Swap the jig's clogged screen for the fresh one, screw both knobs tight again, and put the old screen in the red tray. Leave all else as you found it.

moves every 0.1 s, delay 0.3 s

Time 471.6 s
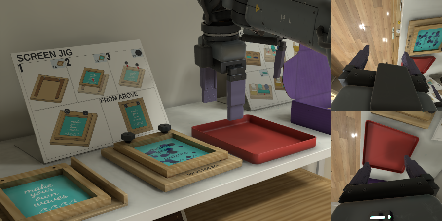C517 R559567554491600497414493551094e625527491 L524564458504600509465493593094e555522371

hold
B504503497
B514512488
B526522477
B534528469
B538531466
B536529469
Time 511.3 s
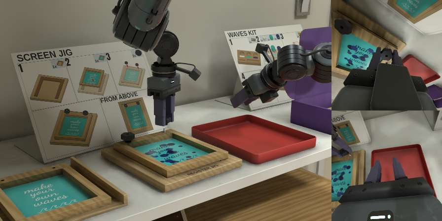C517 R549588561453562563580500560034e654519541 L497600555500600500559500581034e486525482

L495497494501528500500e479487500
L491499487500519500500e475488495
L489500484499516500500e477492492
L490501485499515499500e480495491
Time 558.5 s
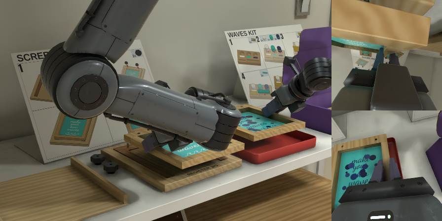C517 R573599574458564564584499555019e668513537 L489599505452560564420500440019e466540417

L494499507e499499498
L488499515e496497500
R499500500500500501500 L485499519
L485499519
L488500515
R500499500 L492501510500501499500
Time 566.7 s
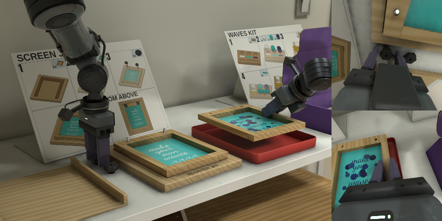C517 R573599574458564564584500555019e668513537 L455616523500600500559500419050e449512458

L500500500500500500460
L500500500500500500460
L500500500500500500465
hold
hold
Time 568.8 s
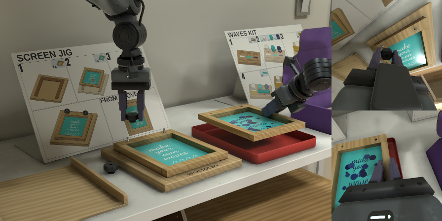C517 R573599574458564564584500555019e668513537 L476593539500600500600500494034e454498477

L521502515500475500500e522507513
L512508509501485500500e514506507
L504511504501494500500e507506502
L500508500
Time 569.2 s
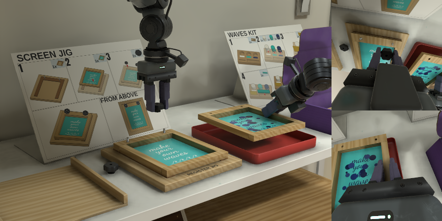C517 R573599574458564564584500555019e668513537 L492590551500600499581500559034e467496489

hold
hold
hold
hold
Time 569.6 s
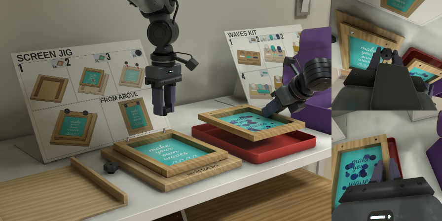C517 R573599574458564564584500555019e668513537 L497594554500600500568500573034e472499491

L500503500500493500500
L500507501500486500500
L500509501500483501500
L501509501500482501500
L501510500500481500500
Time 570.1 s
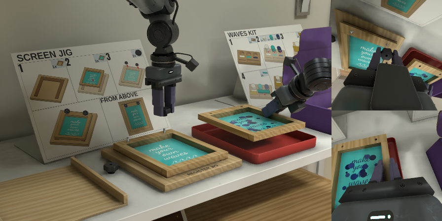C517 R573599574458564564584500555019e668513537 L497594554500600500567500574034e472499491

L500509501501481500500e507522493
L500509501501483500500e510530489
L500509499500485500500e512527490
L500508499500490500500e508517494
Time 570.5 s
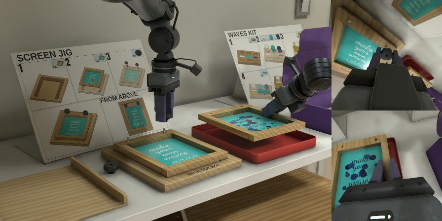C517 R573599574458564564584500555019e668513537 L497598555500600500541500591034e474503491

L499509500500495500500
L499509500
L500508500
L500505500
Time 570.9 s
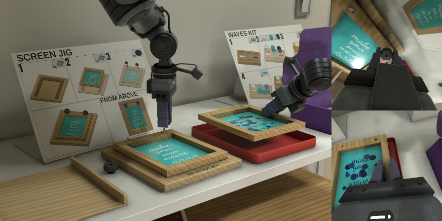C517 R573600574458564564584500555019e668513537 L497602554500600500520500598034e479514487

hold
hold
L500501500500513500500
L500501500500527500500
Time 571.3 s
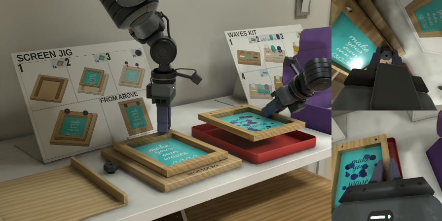C517 R573599574458564564584500555019e668513537 L497605555500600500519500598034e480515487

L500501500500540500500
L500501500500550500500
L500502500500555500500
L500502500500556500500
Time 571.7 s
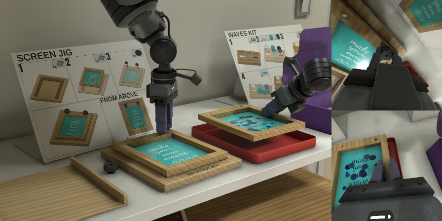C517 R573599574458564564584500555019e668513537 L497605554500600500532500595034e479514487

L500502500500555500500
L500501500500555500500e498488507
L500502500500555500500
L500502501500555500500
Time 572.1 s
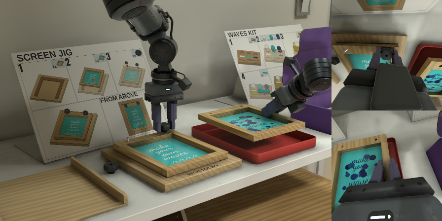C517 R572599574458564564584500555019e668513537 L497605554500600500593500537034e478510489

L501502500500555500500
L501502500500555500500
L501502500500555500500
L501502500500555500500e502487508
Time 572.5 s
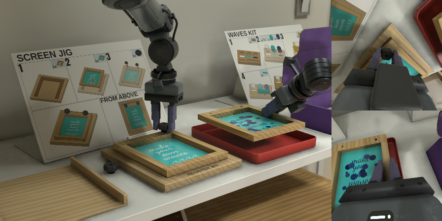C517 R572599574458564564584500555019e668513537 L497605554500600500594500465034e477505491

L501502500500556500500
L501502500500556501500
L501502500500555501500
L501502500499555500500
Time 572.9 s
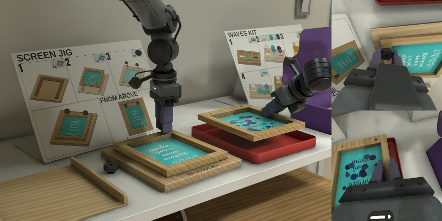C517 R572599574458564564584500555019e668513537 L497605555500600500536500407034e477500493

L501502500499556500500
L501501500500555500500e506484509
L501501500500555500500
L500501500500555500500e504494505
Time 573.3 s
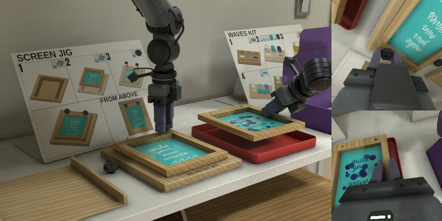C517 R572599574458564564584500555019e668513537 L497605555500600500445500417034e478495496

L500502500500555500500e502500501
L500502500500555500500e501501500
L500501500500555500500e500501500
L500501500500554501500e501502501
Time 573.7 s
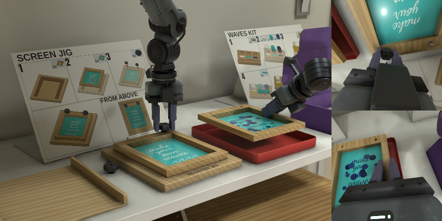C517 R573599574458564564584500555019e668513537 L497605555500600500401500487034e480489499

L500501500500555501500e501502501
L500501500500555500500e501502501
L500501500500555500500e501501501
L500502500500555500500
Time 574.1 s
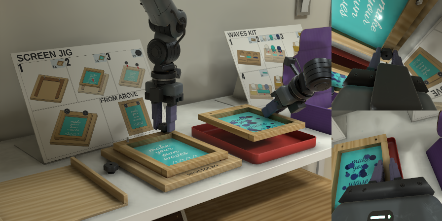C517 R573600574458564564584500555019e668513537 L497605555500600500424500565034e480489499

L500502500500554500500
L500501500500553501500
L500501500500544501500
L500502500499532500510
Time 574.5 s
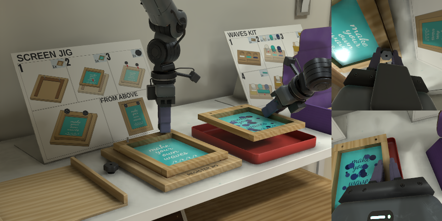C517 R572599574458564564584500555019e668513537 L497605555500600500499500600034e480488499

L500501500499518500507
hold
hold
L500501500500497500500
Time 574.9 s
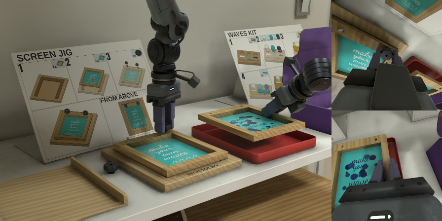C517 R572599574458564564584500555019e668513537 L497605555500600500557500582034e484483502

L500500500500487500500
L500500500500474501500
L500500500500460501500
L500500500501450500500
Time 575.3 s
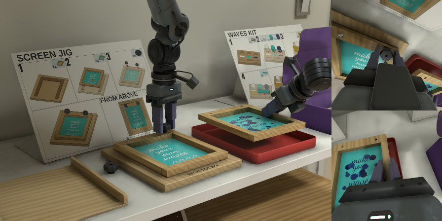C517 R573599574458564564584500555019e668513537 L497606555500600500564500577041e484483502

L499500500501447500500
L499500500500446500500
L501500500500446500500
L500500500500445500500
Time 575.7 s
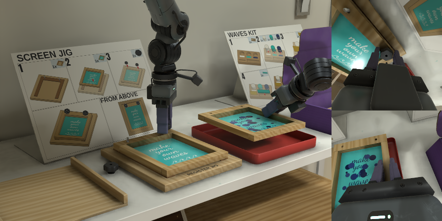C517 R573599574458564564584500555019e668513537 L497606555500600500512500599041e481487500

L500500500500445500500
L499500501500446500500
L500500500500446500500
L500500500500446501500
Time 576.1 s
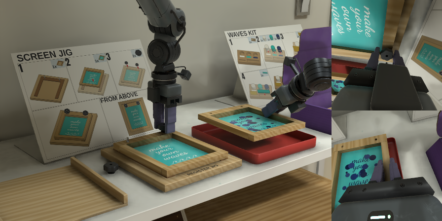C517 R573599574458564564584500555019e668513537 L497606554500600500434500575041e479493497

L500500500500446501500
L500500500501446500500
L500500500501446500500
L500500500500446500500
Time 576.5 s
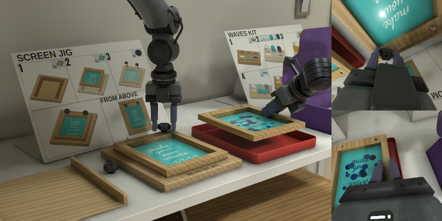C517 R573599574458564564584500555019e668513537 L497605555500600499400500500041e478499494

L501500500500446500500
L500500500500446500500
L500500500500446500500
L500500500500446500500
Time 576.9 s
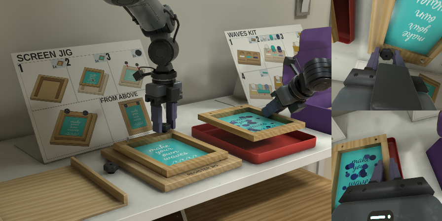C517 R573599574458564564584500555019e668513537 L497605555500600500434500425041e477505491

L500500501500445500500
L500501500500446500500
L501500500500446500500
L500500500500446501500
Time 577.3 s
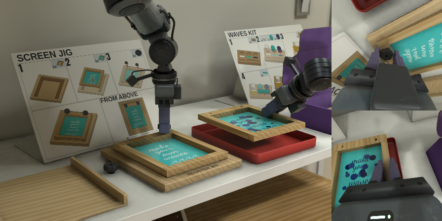C517 R573599574458564564584500555019e668513537 L497605555500600500512500401041e478510489

L500500500500446500500
L500500500500445500500
L500500500500445500500e503506497
L501500501500446500500
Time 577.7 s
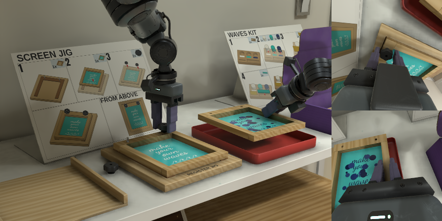C517 R573599574458564564584500555019e668513537 L497605554499600500582500443041e480514487

L500500500500446500500
L500500500500446500500
L500500500500446501500
L500500500501447501500
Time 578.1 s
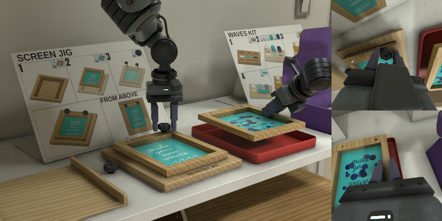C517 R573599574458564564584500555019e668513537 L497605555500600500597500524041e481517486

L500500500501456500500
L499500500500468500460
L500500501500483500500
L501500500500495500500
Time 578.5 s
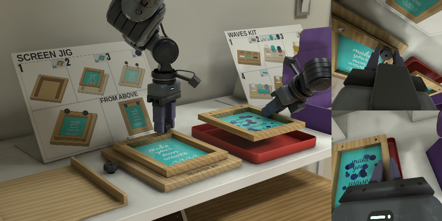C517 R573599574458564564584500555019e668513537 L497605555499600500547500588041e484522483

hold
hold
hold
hold
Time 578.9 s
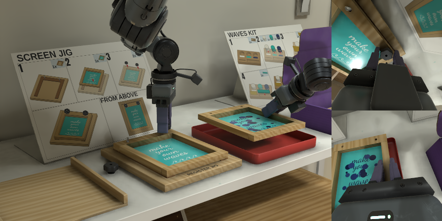C517 R573599574458564564584500555019e668513537 L497605555500600500518500598041e485523482

hold
L500500500500513500500
L500500500500528500500
L500500500500540500500
L500500501500549500500
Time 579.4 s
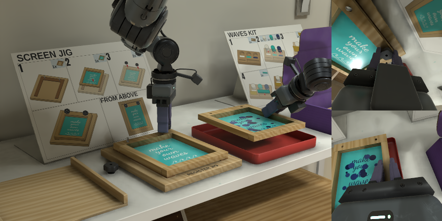C517 R573599574458564564584500555019e668513537 L497605554500600500519500598034e485523482

L500500501500554500500
L500500501500554500500
L500500501500554500500
L500500501499555500500
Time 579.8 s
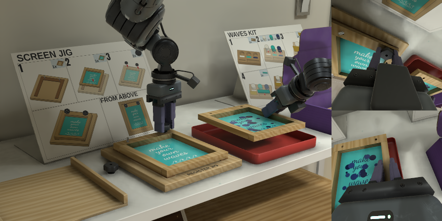C517 R573599574458564564584500555019e668513537 L497605554500600500570500571034e483521484

L500500501499555500500
L500500501500554500500
L501500501500554500500
L501500501500555500500
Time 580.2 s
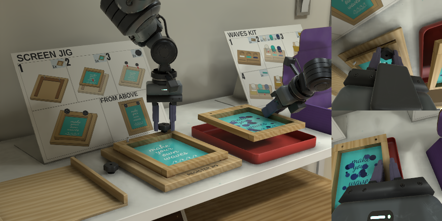C517 R573600574458564564584500555019e668513537 L497605554500600500600500506034e481517486

L501500501500555500500
L501500501500554500500
L501500501500554500500
L501500500499555500500
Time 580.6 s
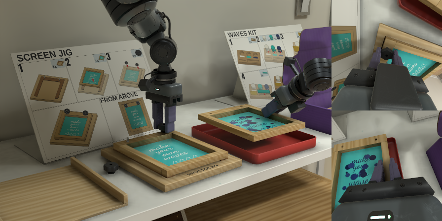C517 R572599574458564564584500555019e668513537 L497605554499600500563500422034e479513488

L501500500499555500500
L501500500499554500500
L501500500499554500500
L501500500499554500500
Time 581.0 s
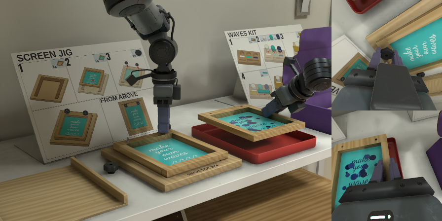C517 R572599574458564564584500555019e668513537 L497605555499600500483500401034e478509490

L501500500499555500500e501485508
L501500499499555500500
L501500499499554500500
L501500499500554500500
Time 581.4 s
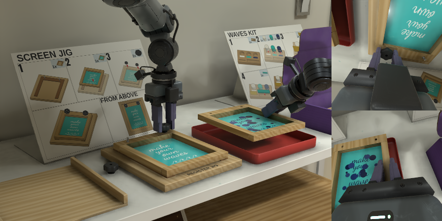C517 R572599574458564564584500555019e668513537 L497605555500600500415500447034e477504492

L500500499500554500500
L500500500499555501500
L500500500500555501500
L500500500500554500500
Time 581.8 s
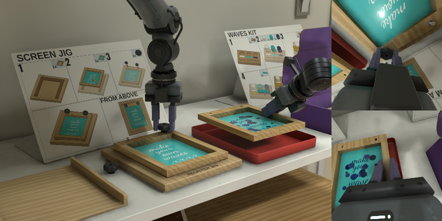C517 R572599574458564564584500555019e668513537 L497605555500600500404500529034e477498495

L500500500500554500500
L500500500500554500500
L500500500500554500500
L500500500500553500500
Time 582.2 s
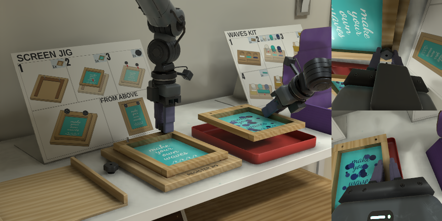C517 R573599574458564564584500555019e668513537 L497605555500600500458500591034e479492497

L500500500500544500500
L500500500500532500510e509489507
L500500501500517500507
hold
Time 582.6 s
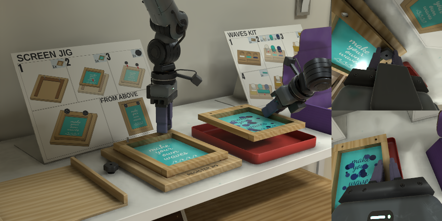C517 R573599574458564564584500555019e668513537 L497605554500600500539500592034e481486500

hold
L500500500500500500500
hold
L499500500500498501500
